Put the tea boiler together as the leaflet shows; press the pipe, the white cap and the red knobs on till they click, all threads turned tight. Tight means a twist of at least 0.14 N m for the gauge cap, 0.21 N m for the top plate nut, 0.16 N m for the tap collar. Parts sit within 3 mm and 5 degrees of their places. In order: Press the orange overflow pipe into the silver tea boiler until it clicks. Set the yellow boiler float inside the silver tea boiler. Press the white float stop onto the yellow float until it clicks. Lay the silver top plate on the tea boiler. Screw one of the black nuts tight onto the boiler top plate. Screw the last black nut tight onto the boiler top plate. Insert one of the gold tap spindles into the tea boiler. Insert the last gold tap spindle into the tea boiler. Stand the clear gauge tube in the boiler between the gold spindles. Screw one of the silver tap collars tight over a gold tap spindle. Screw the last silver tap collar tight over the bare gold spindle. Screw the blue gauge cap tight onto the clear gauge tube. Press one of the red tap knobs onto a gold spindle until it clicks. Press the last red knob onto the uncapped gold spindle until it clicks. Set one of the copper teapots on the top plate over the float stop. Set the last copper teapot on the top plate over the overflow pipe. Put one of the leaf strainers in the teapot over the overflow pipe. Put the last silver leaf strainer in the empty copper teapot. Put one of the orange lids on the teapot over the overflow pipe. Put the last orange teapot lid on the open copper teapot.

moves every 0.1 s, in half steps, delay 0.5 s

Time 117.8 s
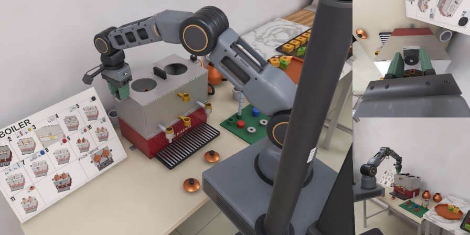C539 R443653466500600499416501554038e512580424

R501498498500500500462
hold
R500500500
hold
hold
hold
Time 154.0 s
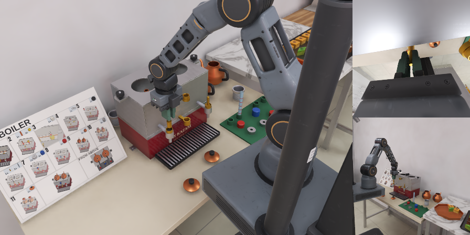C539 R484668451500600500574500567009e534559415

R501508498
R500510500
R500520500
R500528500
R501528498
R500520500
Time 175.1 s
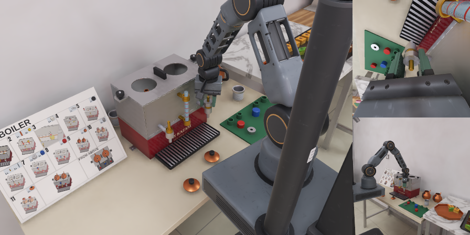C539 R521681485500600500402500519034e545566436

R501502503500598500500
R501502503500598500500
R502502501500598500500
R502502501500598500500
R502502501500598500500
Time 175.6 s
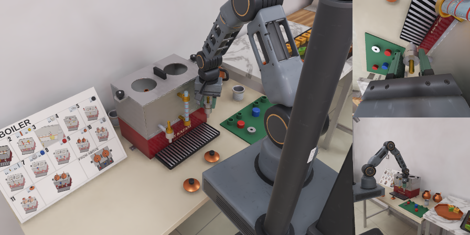C539 R521682484500600500405500531034e545566436

R502502501500598500500
R502502501500598500500
R502502501501598498500
R503502499501598498500
R503502499502598501500
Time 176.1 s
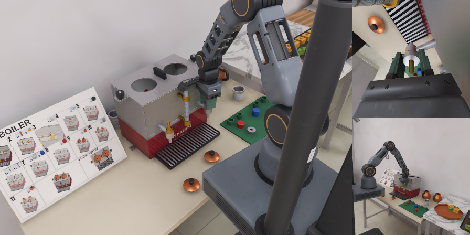C539 R521682485500600500467500595034e545566436

R503502499502596501500
R501502498501596498500
R501502498501598498500
R501502498500598500500
R501502498500598500500
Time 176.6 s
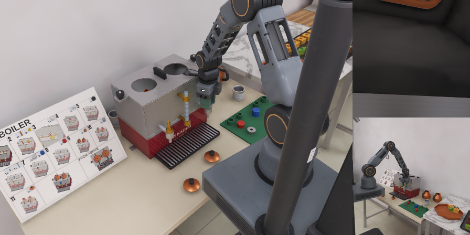C539 R521682485500600500557500582034e545566436

R501502498500590500500
R501502498500556500500
R501502498498520499500
hold
hold
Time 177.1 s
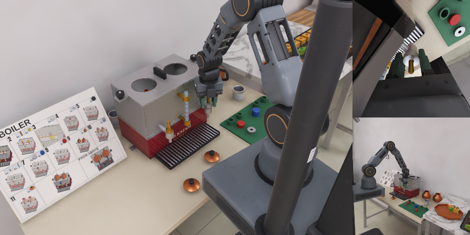C539 R521682485499600501600501504034e545566436

R499502497500500500510
R499502497500500500509
hold
R500500500
R500498500500490500500
R500498500500452500500
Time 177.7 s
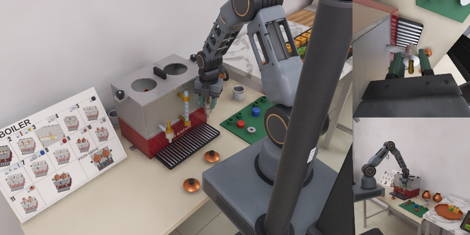C539 R521682485500600500592500461034e545566436

R500498500500412500500
R500498500500394500500
R500498500500392500500
R500500500500390500500
R499500502500390500500
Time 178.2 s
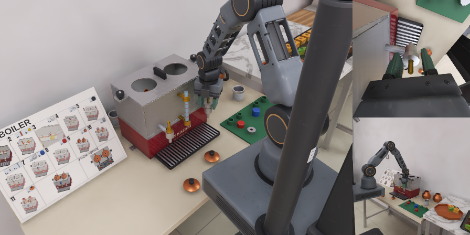C539 R521682485500600500593500463043e545566436

R499500502501390498500
R500500500501390498500
R501500498498390499500
R500500500498392499500
R500500500500392500500
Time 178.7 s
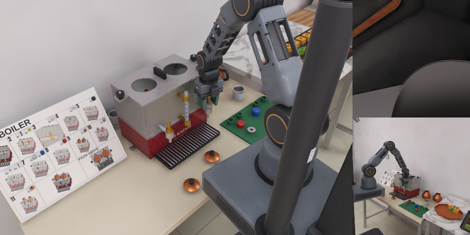C539 R521682484499600500584500555043e545566436

R500500500500390500500
R500500500500390500500
R500500500500390500500
R500500500500390500500
R500500500500398500500
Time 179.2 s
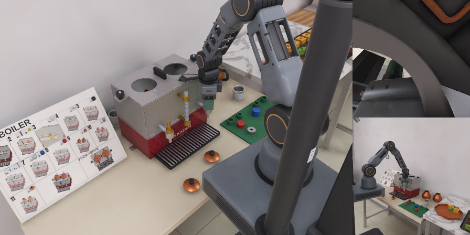C539 R521682485500600500495500600043e545566436

R500500500500436500500
hold
hold
hold
R500500500500500500460
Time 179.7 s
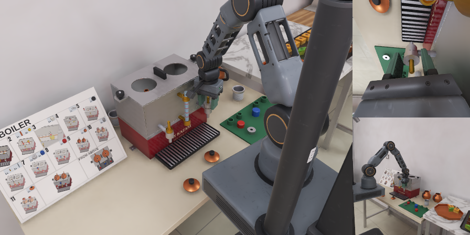C539 R521682484500600500411500545043e545566436

R500500500500500500460
R500500500500500500460
hold
R502500501500500500460
hold
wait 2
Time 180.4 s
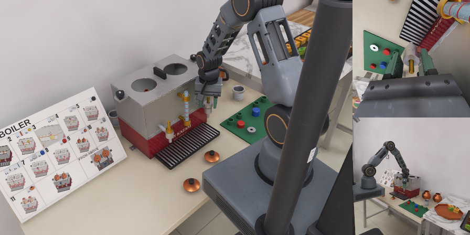C539 R521682484500600500402500519043e545566436

R500500500500522500500
R500500500500562500500
R500500500500590500500
R500500500500596500500
R502500501500596500500
R502500501500598500500
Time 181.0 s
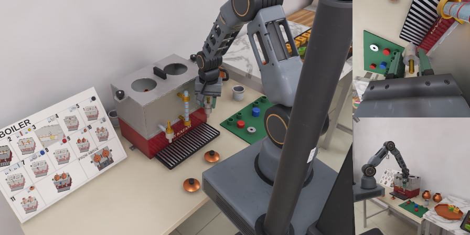C539 R521682484500600500402500519034e545566436

R502500501500598500500
R502500501500598500500
R502500501500598500500
R502500501500598500500
R502500501500598500500
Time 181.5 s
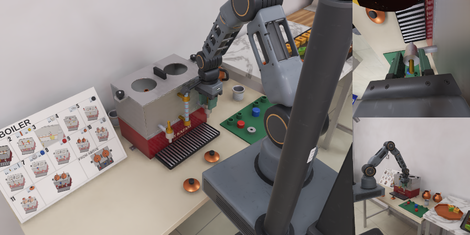C539 R521682484500600500442500582034e545566436

R501500498500598500500
R501500498501598498500
R501500498501596498500
R501500498501596498500
R501500498501598498500
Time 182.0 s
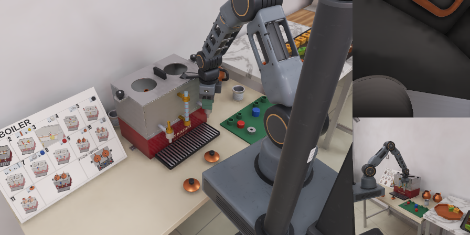C539 R521682485500600500532500595034e545566436

R501500498501598498500
R501500498501598498500
R501500498501576498500
R501500498500536500500
hold
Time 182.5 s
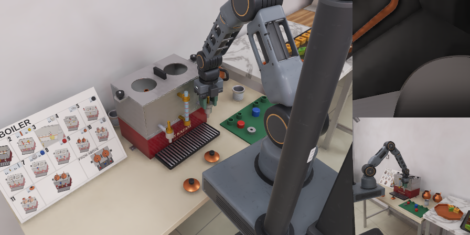C539 R521682485500600500595500532034e545566437

hold
R500500500500500500510
R500500500500500500509
hold
hold
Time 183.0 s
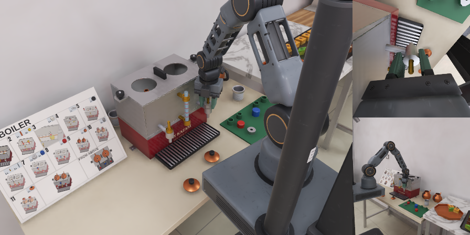C539 R521682485499600500592501461034e545566436

hold
hold
R500500500500490500500
R500500500500450500500
R500500500500406500500
R500500500500388500500
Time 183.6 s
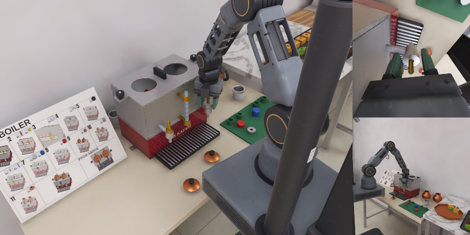C539 R521682485500600500592500461043e545566436

R500500500501384498500
R500500500501382498500
R500498500498382499500
R500498500498382499500
R500500500500384500500
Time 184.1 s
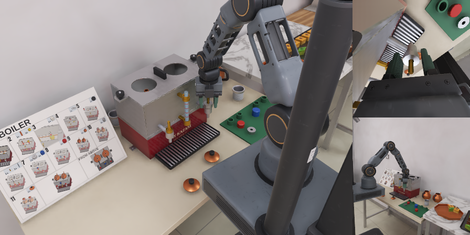C539 R521682485499600500600500508043e545566436

R500500500500384500500
R500500500500382500500
R500500500500382500500
R500500500500384500500
R500500500500384500500
